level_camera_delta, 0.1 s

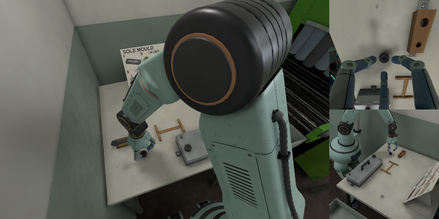R -100 613 283, 0 100 1, 20 -1 98, 41, tips 0 -29 147, 25 14 146, -25 15 147. Base. Head -19 50. Camera 1526, 0 76 65, 100 0 0

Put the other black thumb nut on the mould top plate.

R500503500500500500501t500500500i500500500m500500500 B500500500
